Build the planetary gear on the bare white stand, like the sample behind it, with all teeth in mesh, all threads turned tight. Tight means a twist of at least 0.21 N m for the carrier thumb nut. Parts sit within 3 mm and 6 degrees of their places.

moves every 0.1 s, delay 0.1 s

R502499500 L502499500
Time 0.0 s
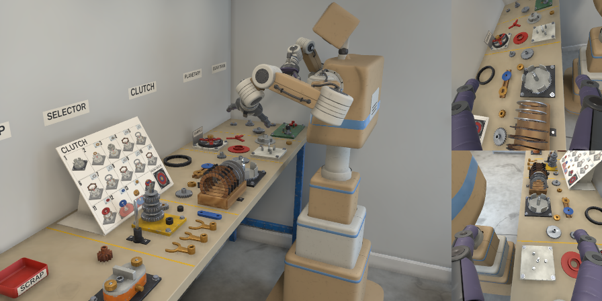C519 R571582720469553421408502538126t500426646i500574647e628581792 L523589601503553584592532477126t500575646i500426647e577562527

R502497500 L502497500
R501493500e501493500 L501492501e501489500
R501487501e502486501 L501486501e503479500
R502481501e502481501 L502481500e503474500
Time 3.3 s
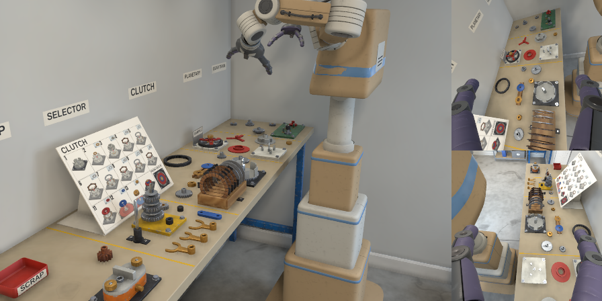C519 R569535719469553421407502537126t500426646i500574647e627532790 L522542599502554584592532477126t500575646i500426647e580505524

B507529512
B508537515
B510543518
B511549520
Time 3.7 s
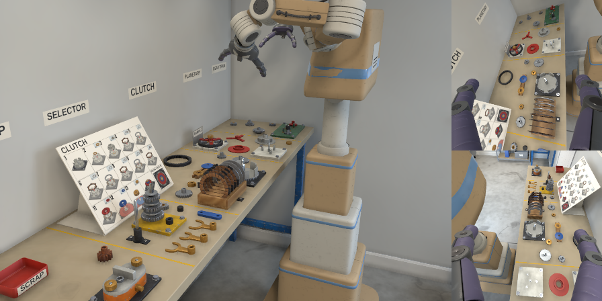C519 R556535704473553420406502533126t500426646i500574647e611532778 L515542582498554584593532481126t500575646i500426647e576505511

B512553522
B513560524
B514563526
B514565527
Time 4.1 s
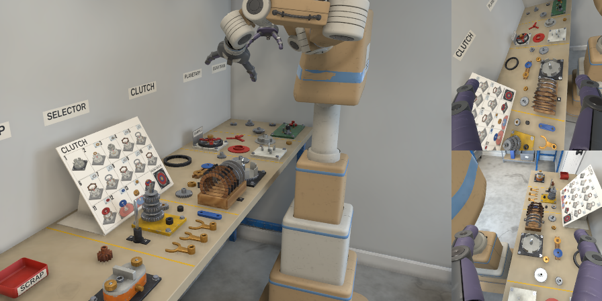C519 R537535679478553418404502527126t500426646i500574647e587532758 L504542555493554584594532488126t500575646i500426647e570505488

B515568528
B515570529
B515571529
B515570529
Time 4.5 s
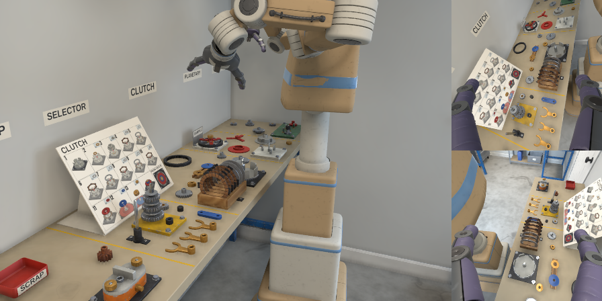C519 R517535647486553417402502518126t500426646i500574647e560532730 L495543521485553583595532496126t500575646i500426647e567505460

B515570529
B515570529
B514566527
B514564526
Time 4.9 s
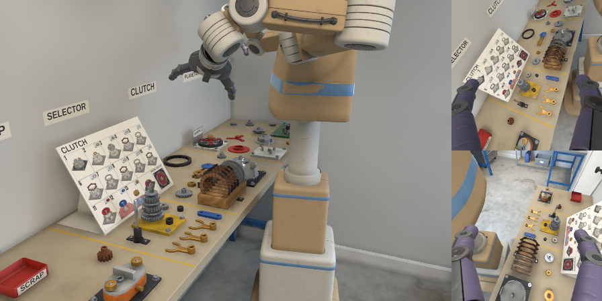C519 R499535615493553416401502510126t500426646i500574647e536532701 L488543487478553582595532504126t500575646i500426647e565505433

B513559524
B512554522
B511550520
B510544518
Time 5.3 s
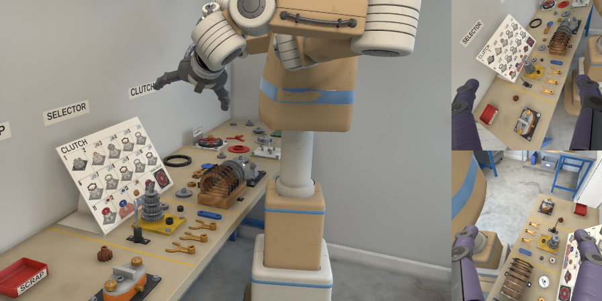C519 R488535588498553415400502503126t500426646i500574647e518532677 L485543459473553580594532510126t500575646i500426647e565505410

B509537516
B507530513
L502498504 B505524510
B504517507
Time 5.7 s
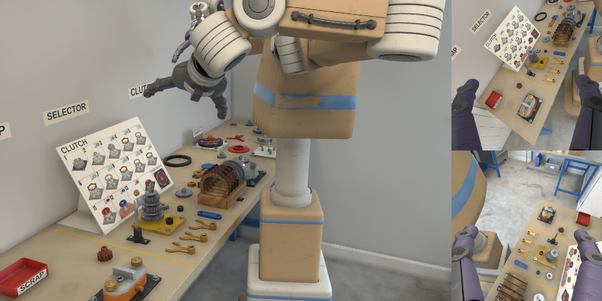C519 R481535571502553415400502499126t500426646i500574647e509532662 L484543443470553579594532514126t500575646i500426647e566505397

B502509503
hold
hold
hold
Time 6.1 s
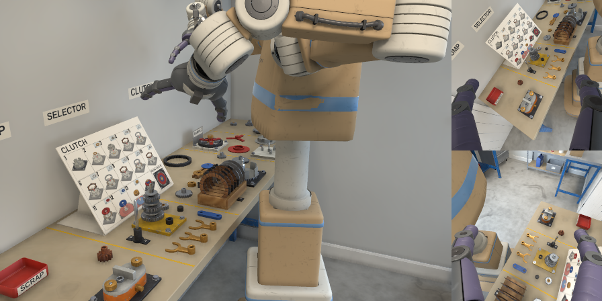C519 R481535569502553415400502499126t500426646i500574647e507532659 L484543441469553579594532515126t500575646i500426647e566505395

hold
hold
hold
hold
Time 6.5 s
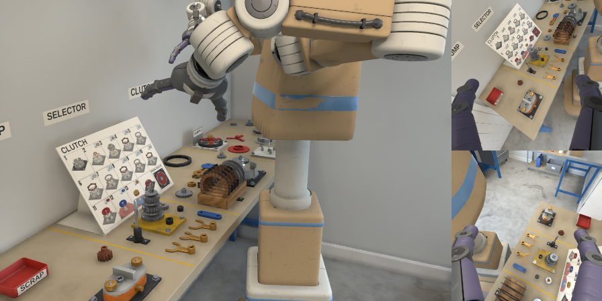C519 R481535569502553415400502499126t500426646i500574647e507532659 L484543441469553579594532515126t500575646i500426647e566505395

hold
hold
R501504504501501500500t500512500i500488500
R500510507502503500500e510502507
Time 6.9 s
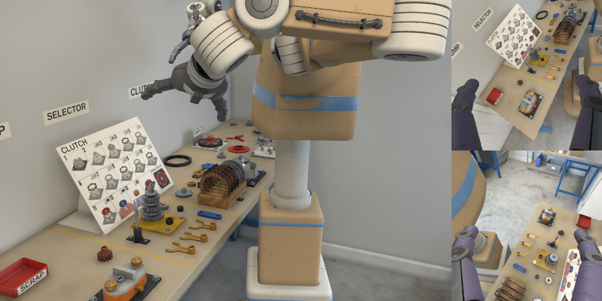C519 R481536569502554416400502499126t500428646i500572647e507532659 L484543441469553579594532515126t500575646i500426647e566505395

R500520513503507500500t500511500i500489500
R499529520505511500500t500507499i500490499
R498539526507514500500t500506500i500489500
R497545530508516500500t500506500i500489500
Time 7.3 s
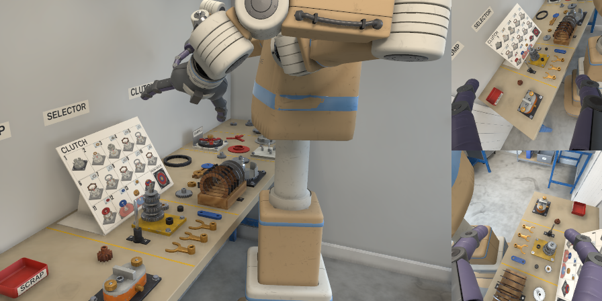C519 R479549577490559420401502514098t500441646i500556647e518535665 L484543441469553579594532515126t500575646i500426647e566505395

R496548532508517499500t500506500i500489500
R496550532509517498500t500507500i500489500
R496549531509517497500t500507500i500489500e532497511
R496549531508517497500t500508500i500488500
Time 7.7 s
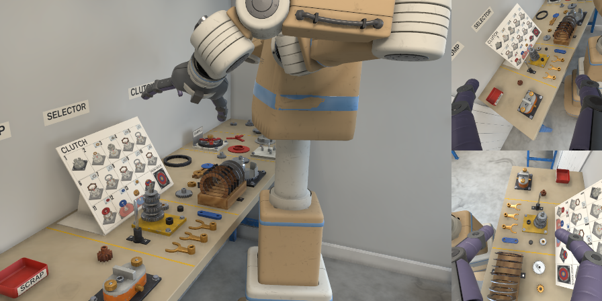C519 R476570590474569433407502538078t500449646i500543647e533537671 L484543441469553579594532515126t500575646i500426647e566505395

R495549531508517497500t500508500i500488500
R495550531508518496500t500508500i500495500
R495549530508518496500t500508500i500495500
R496549530508517496500t500509500i500497500
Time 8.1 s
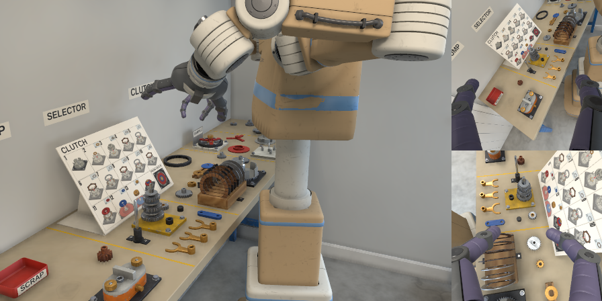C519 R474592604463577449420501560059t500459646i500534647e542537673 L484543441469553579594532515126t500575646i500426647e566505395

R495552529507517495500t500502500i500494499
R495553528506516495500t500512498i500479495
R495555526506515495500t500505500i500499500
R496555522505513496500
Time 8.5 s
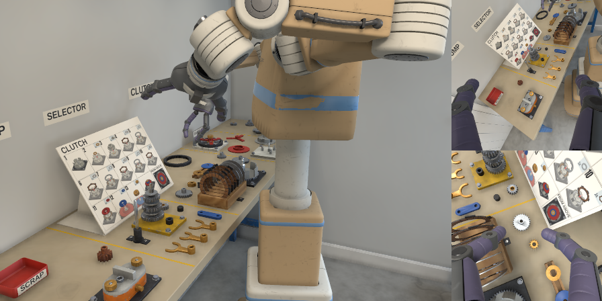C519 R471615616460585465436501576036t500469645i500521645e544545670 L484543441469553579594532515126t500575646i500426647e566505395

R498558517503510497500
R499557511502507498500
R499553506502505499500
R499543502
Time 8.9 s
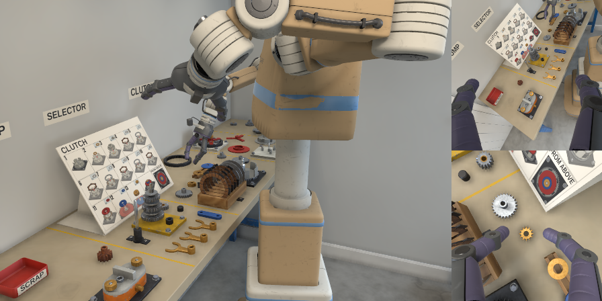C519 R470640622460587473445500583045t500468646i500530647e545558664 L484543441469553579594532515126t500575646i500426647e566505395

R500530499
R500517498
R500507499
R500501500
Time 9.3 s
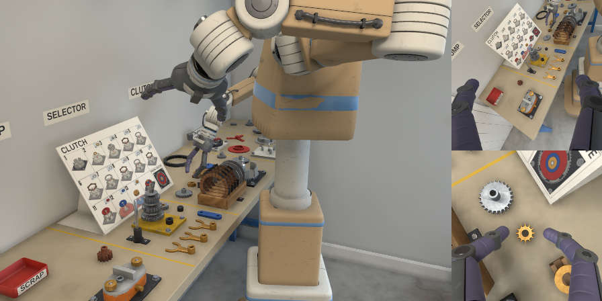C519 R470649622459587473445500584046t500468646i500530647e545563660 L484543441469553579594532515126t500575646i500426647e566505395

hold
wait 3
R501497500
hold
hold
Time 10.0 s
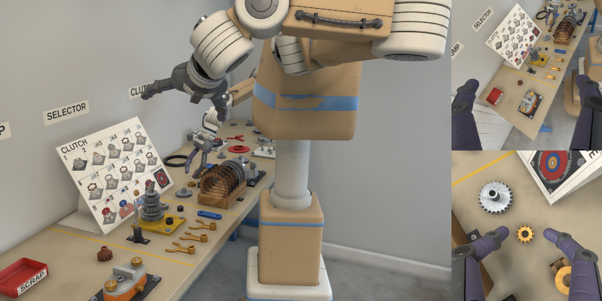C519 R470649622459587473445500584046t500468646i500530647e545563660 L484543441469553579594532515126t500575646i500426647e566505395

hold
R501500501
R501502501500501500500
R501503500500504500500
R502503500500507500500
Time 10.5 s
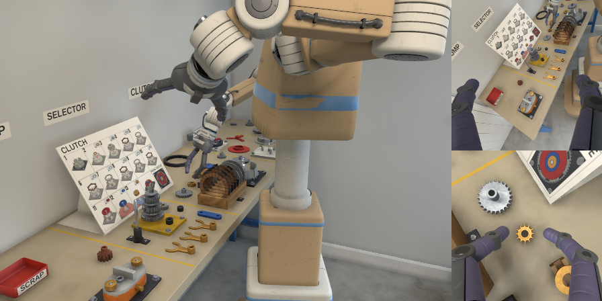C519 R470650622459587475447500585046t500468646i500530647e545564660 L484543441469553579594532515126t500575646i500426647e566505395

R502503499500509500500
R502504500500510500500
R502504500500509500500
R502504499500507500500
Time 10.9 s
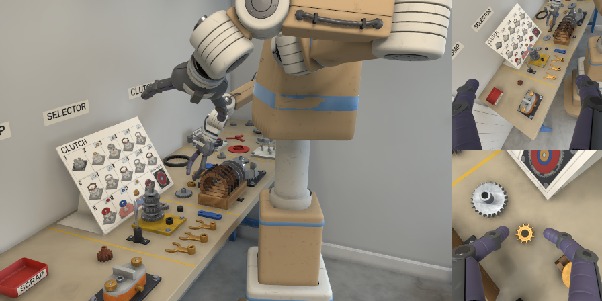C519 R471652622456588480459500591046t500468646i500530647e547566658 L484543441469553579594532515126t500575646i500426647e566505395

R502505500500505500500
R502505501
R501505500
R501505500
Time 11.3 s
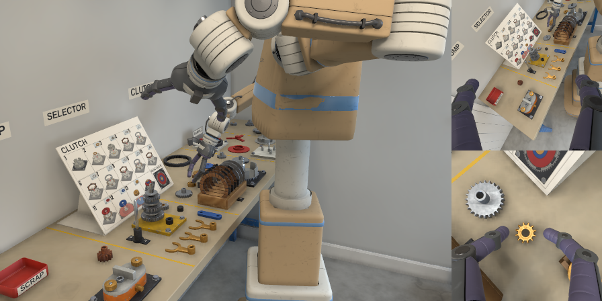C519 R471654622455588482463500593046t500468646i500530647e548568657 L484543441469553579594532515126t500575646i500426647e566505395

R501505500
R501504501e498500500
R501504501
R501504501
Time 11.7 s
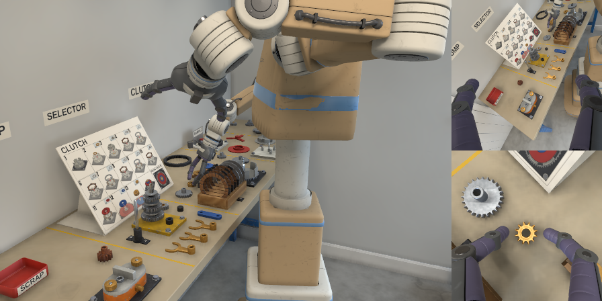C519 R471657622455588482463500593046t500468646i500530647e547568656 L484543441469553579594532515126t500575646i500426647e566505395

R501504500
R501504500
R501503500
R501502500
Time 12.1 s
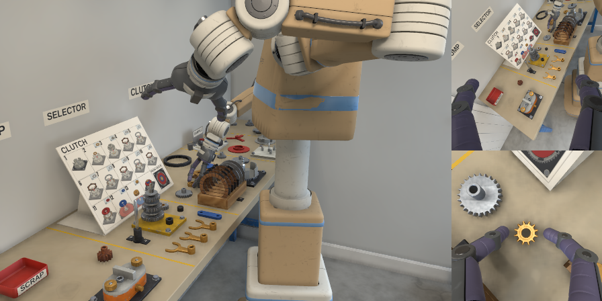C519 R471659622455588482463500593046t500468646i500530647e547569655 L484543441469553579594532515126t500575646i500426647e566505395

R501501501
R501501501
R501502501
R501499501
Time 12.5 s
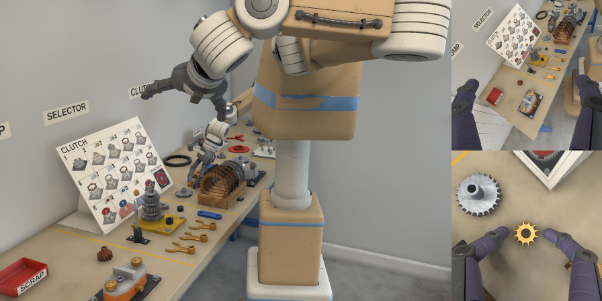C519 R471659622455588482463500593045t500468646i500530646e547570655 L484543441469553579594532515126t500575646i500426647e566505395

Ri500502500
hold
R501499500
R501499500
hold
Rt500504500i500497500
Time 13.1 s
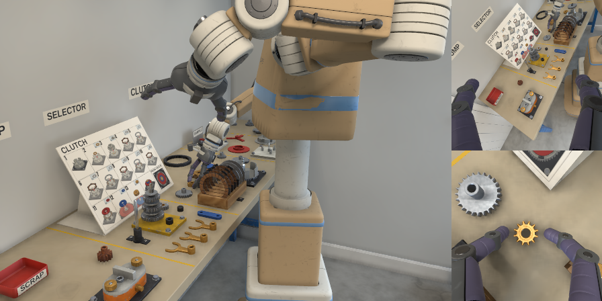C519 R471659622455588482463500593046t500469646i500531646e547570655 L484543441469553579594532515126t500575646i500426647e566505395

Rt500505500i500495500
Rt500505500
Rt500506500i500495500
Rt500506500i500495500
Rt500506500
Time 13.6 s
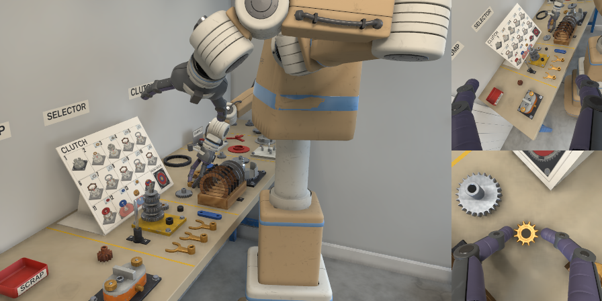C519 R471659622455588482463500593033t500475646i500525646e547570655 L484543441469553579594532515126t500575646i500426647e566505395

Rt500506500i500496500
Rt500501499i500495500
Rt500505498i500492498
Rt500511495i500483494
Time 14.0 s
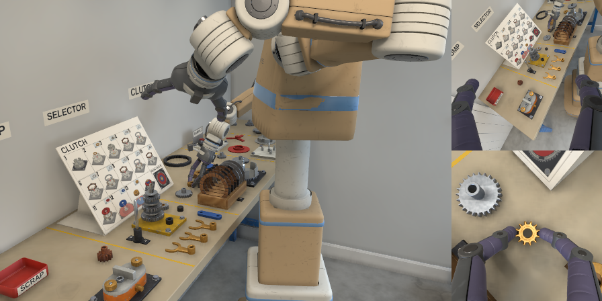C519 R471659622455588482463500593029t500477646i500523647e547570655 L484543441469553579594532515126t500575646i500426647e566505395

Rt500514495i500482493
Rt500508498i500490497
Ri500491497
hold
hold
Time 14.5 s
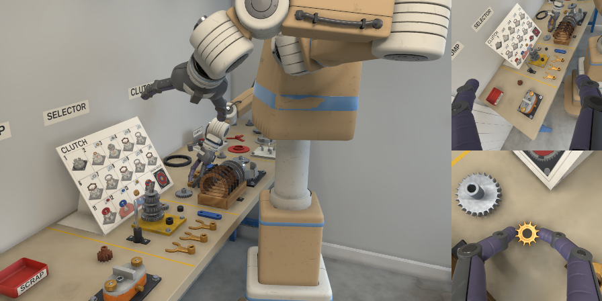C519 R471659622455588482463500593027t500479646i500523646e547570655 L484543441469553579594532515126t500575646i500426647e566505395

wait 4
R502499501
hold
hold
R501493501
R501485501
R504473503500502500500
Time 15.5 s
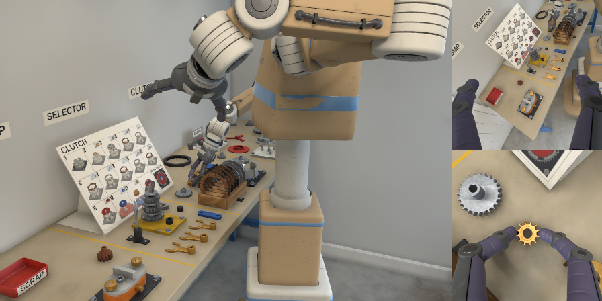C519 R471656622455588482463500593027t500479646i500523646e548568656 L484543441469553579594532515126t500575646i500426647e566505395

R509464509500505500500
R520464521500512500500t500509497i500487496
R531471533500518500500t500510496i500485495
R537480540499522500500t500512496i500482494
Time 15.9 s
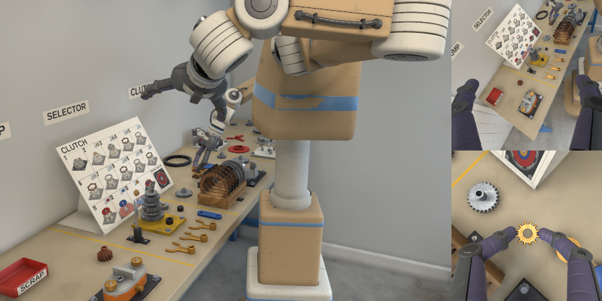C519 R478643630453588490478500598027t500479646i500522646e555557665 L484543441469553579594532515126t500575646i500426647e566505395

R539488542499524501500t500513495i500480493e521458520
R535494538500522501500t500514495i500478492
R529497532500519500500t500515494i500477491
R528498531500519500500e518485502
